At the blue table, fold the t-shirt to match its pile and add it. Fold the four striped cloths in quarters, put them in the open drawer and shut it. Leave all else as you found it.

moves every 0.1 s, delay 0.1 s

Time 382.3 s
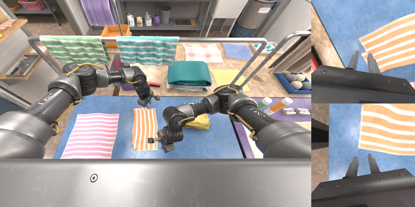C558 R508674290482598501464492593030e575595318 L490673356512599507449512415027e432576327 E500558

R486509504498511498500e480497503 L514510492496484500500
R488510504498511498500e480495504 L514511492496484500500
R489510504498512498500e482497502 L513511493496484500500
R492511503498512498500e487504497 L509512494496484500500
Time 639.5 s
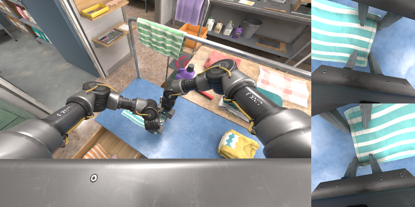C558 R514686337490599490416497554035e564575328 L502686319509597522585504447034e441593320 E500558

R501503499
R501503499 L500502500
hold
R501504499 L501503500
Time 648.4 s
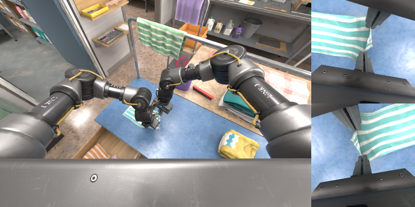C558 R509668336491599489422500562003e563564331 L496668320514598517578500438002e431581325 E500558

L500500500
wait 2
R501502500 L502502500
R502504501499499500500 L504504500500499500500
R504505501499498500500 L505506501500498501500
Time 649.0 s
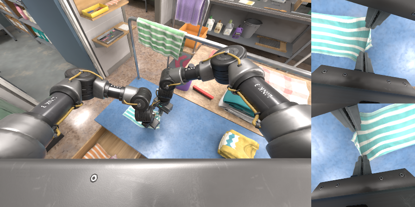C558 R509668336491599489422500562003e564564331 L496668320514597518578500438002e431581325 E500558

R504506502500497500500 L506507502500497501500
R505508502500497501500 L507508502499497500500
R505509502500497501500 L507509501499497500500
R505510502499497500500 L507510501499497500500
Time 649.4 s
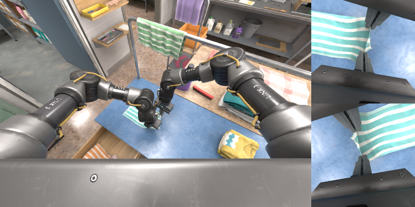C558 R511671337491599488419500559003e564565330 L499671321513598517581500441002e434583325 E500558

R505511502499497500500 L507511501500497500500
R505511502 L506511501500498500500
R505510502500498501500 L506510500500498501500
R505510501 L506510500499498501500
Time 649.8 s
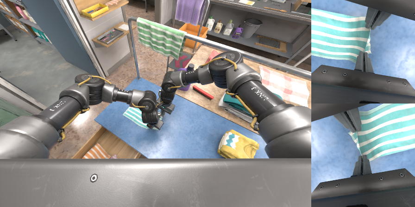C558 R513676338491599487417500556003e564568330 L502676321511598517583500444002e437586323 E500558

R505509501499498501500 L505509500
R504508501 L504508501499499500500
R502506501 L503506501
R500504500 L502504500500499500500
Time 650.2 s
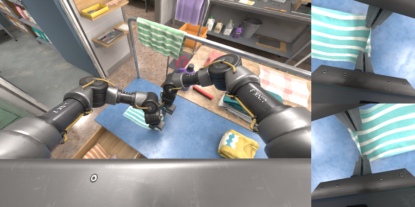C558 R515679339491598485416500554003e564570329 L503679321510598516584500445002e440588322 E500558

hold
hold
hold
R501502501 L500501501
R502504503500499500500 L501503503
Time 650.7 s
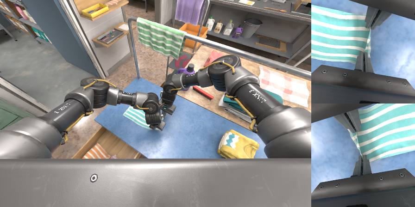C558 R515680339491598485416500554003e564571329 L504680321510598516584500446002e441589321 E500558

R502505504 L502505504
R502506505 L502506504
R503506504 L502506504
R502505503500500500513 L502505503500500500514
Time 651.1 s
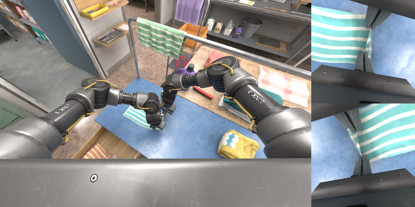C558 R516682340491598485416500554003e563572328 L505682323510598516584500446002e441590321 E500558

R501502502 L501502502
hold
hold
hold
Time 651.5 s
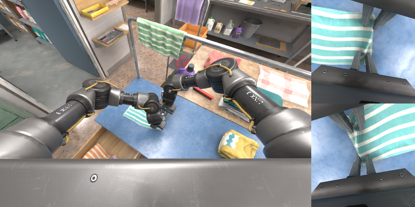C558 R516683341491598485416500554016e563573328 L505683324510598516584500446016e442590321 E500558

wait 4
R500500500
hold
hold
R501500500498500501526 L501500500499500501526
R502500500497500503500 L502500500497500502500
R503499501497501503500 L503500499497499503500
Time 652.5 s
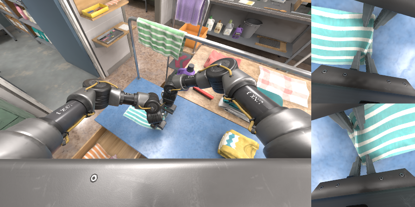C558 R517683341490598484415500553017e563574328 L505683324509598515584501446020e442590321 E500558

R503499501497501503500 L504500499497499503500
R503499501497500504500 L504500499497500503500
R503500501497500504500 L504500499497500503500
R503500501497500503500 L504500499497500504500
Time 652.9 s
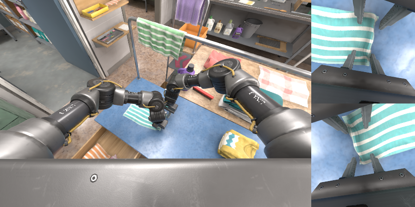C558 R518683342485597480416498554042e566574328 L507683324505599511584502447042e446590320 E500558

R503500500497501503500 L504500499497500504500
R503499500497501503500 L503499499497500503500
R503499500497501503500 L502500500497500503500
R501500500498500502500 L501500500
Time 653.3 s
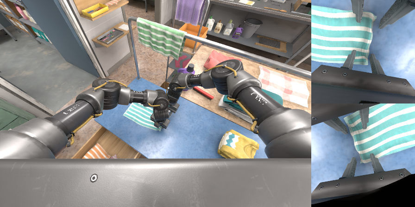C558 R519683342480595476417497555042e568575328 L508683323500600506584503447042e452589320 E500558

L501500500499500501500
hold
hold
hold
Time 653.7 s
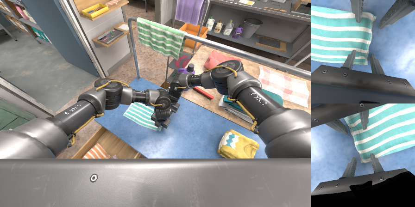C558 R519683342479594475417496555042e569575328 L508683323499600505584504446042e454589320 E500558

hold
R498501500 L499501499
R496502500 L499503498
R495502500 L499504498
R495502500 L499503498
L499502499
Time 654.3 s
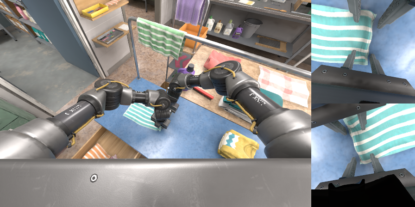C558 R518683342479594475417496555042e567576327 L508684323499600505584504446042e454590319 E500558

hold
hold
hold
R500501500
R499502499 L500502500
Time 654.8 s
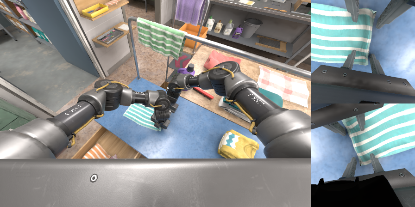C558 R517684342479594475417496555042e566576327 L508685323499600505584504446042e454590319 E500558

R499503498 L500503500
R499503499 L500503500
R499503499 L500503500
R499503499 L500503500
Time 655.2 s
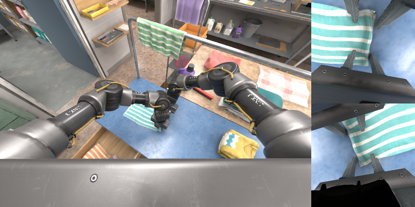C558 R517685342479594475417496555042e566577327 L508686323499600505584504447042e454590319 E500558

R499504499 L500503500
hold
hold
R499504499500500501500
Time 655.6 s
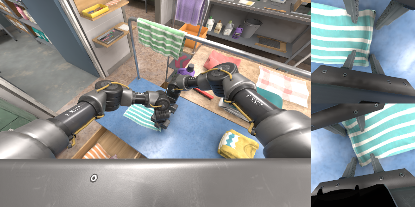C558 R517685342480595475417497555042e565577327 L508686323499600505584504446042e454591319 E500558

hold
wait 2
R499503499
R500503499500500501495 L500503500501500500495
hold
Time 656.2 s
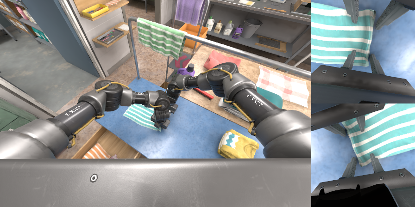C558 R517685342480595475417497555042e565577327 L508686323499600505584503446042e454591319 E500558

hold
L498503500500500501497
hold
hold
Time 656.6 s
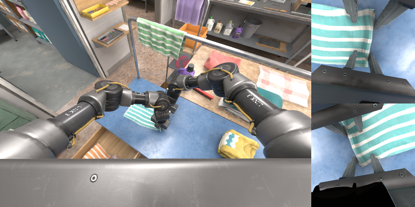C558 R517685342479595475417496555041e566577327 L508686323499600505584503446035e454591319 E500558

R498503500500500500497
hold
hold
L498504501
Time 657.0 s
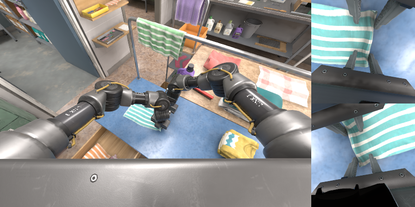C558 R517685342480595475417497555034e565577327 L508686323499600505584504447035e454591319 E500558

R498503500500500501495 L498504501500500501495
L498503501
R499503500500500500497
L498503501500500500496
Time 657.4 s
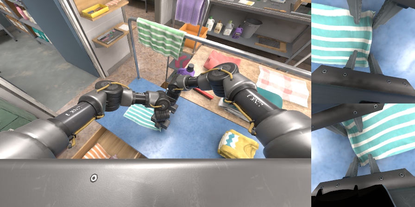C558 R517685342479595475417496555030e566578327 L508686323499600505584504447031e454591319 E500558

hold
hold
hold
L499504500
R500504499
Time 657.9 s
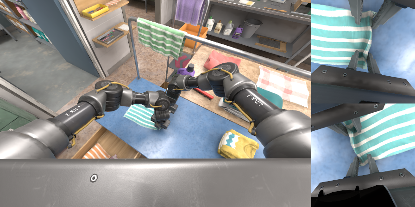C558 R517685342479595475417496555026e566577327 L508686323499600505584504447026e454591319 E500558

L499503500
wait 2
L499503500500500501500
R500503500500500501500 L499503500501500501500
L499503500501500501500
hold
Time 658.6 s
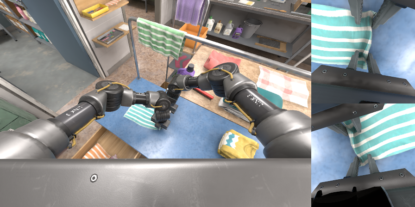C558 R517685342479595475417496555027e566577327 L508686323498600506584505447026e455591319 E500558

R500504499500500500495 L499504500500500501495
hold
L499503500
R499503500500500500496
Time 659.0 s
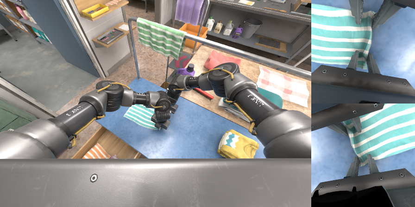C558 R517685342479595475417495555022e567577327 L508686323498600506584505447026e455591319 E500558

L498503501500500501497
hold
R499504500 L498504501
hold
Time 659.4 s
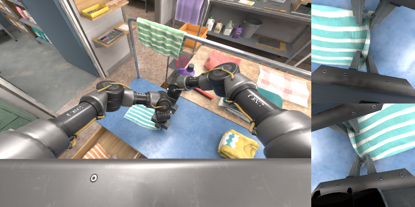C558 R517685342479595476417495555018e567577327 L508686323497600506584505447019e456591319 E500558

R500503500500500501500 L498503501
L498503501501500501500
R500504500500501501500
hold
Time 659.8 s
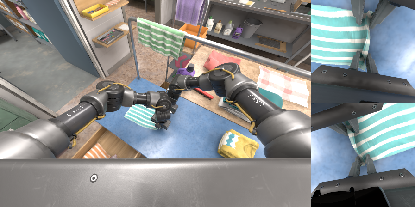C558 R517685342478594476417494555018e567578327 L508686323497600506584506447019e456591319 E500558

R500504500500500500495 L498504501501500501495
hold
R500503500
L497503502500500501495
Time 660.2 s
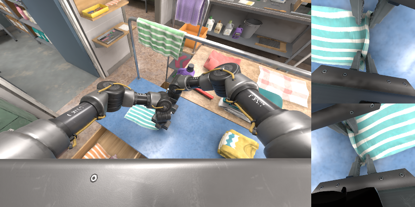C558 R517685342477594476417494555018e567578327 L509686323497600507584507447015e456591319 E500558

R500503500500500500496
R500504500 L497503502500500501497
R500504500500500500497
L498504501500500501497
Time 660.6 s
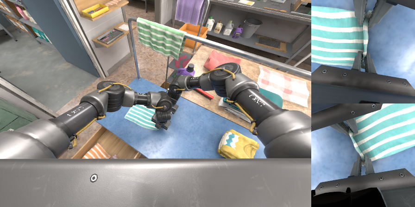C558 R517685342477594476417494555012e568578327 L508686323496600507584507447012e456591319 E500558

R500503500500500500497
L498503501500500500497
R500504500
hold
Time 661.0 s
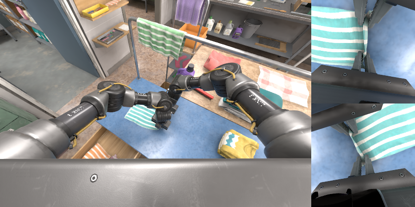C558 R517685342477594477417493555011e568578327 L508686323496600507584507447011e456591319 E500558

hold
hold
R500503500499500500495 L498503501500500500495
hold
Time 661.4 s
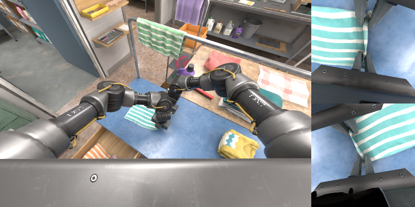C558 R517685342477594477417493555011e568578327 L508686323496600507584507447010e456591319 E500558

R501502500
L499502501
L499502500500500501496
R500502500500500499496
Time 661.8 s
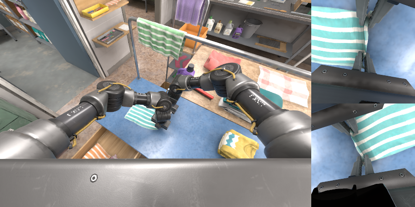C558 R517685342476594476417493555010e568578327 L508686323496600507584507447009e456591319 E500558

L500502500
hold
R501502500 L500501500
hold
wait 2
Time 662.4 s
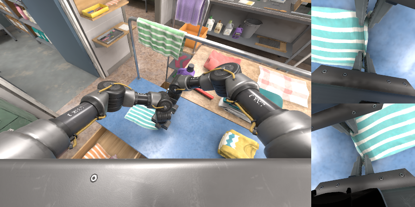C558 R517685342477594476417494555010e568577327 L508686323495600507584508447009e457591318 E500558

R501502500500501500510 L500502500500500500510
R501502500500501500508 L500502500500500500509
hold
hold
R501502500 L502502499
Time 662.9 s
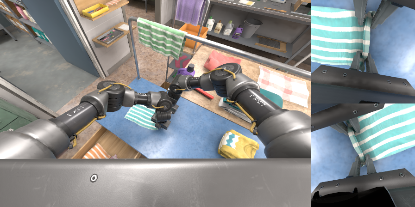C558 R517685342477594476417494556018e569578327 L508686323495600507584508447018e457591318 E500558

hold
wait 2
L502501499
hold
hold
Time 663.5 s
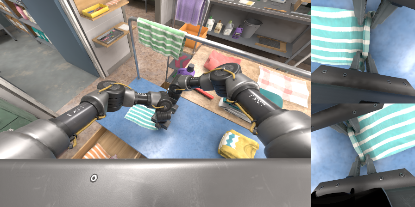C558 R517685342477594476417494556018e568578327 L508686323495600507584508446018e457591318 E500558

R501502500500500500491 L501501499500500499491
R501502500500500500491 L501502499500500499491
R501502500500500500491 L501502499500500500491
R500502500500500500494
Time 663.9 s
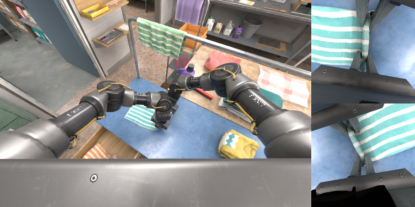C558 R517685342477594476417494556010e568578327 L508686323496600507584507446011e456591319 E500558

R501502500500500500495 L500502500499500500495
R501503500500500500495
R501503500500500500495
hold
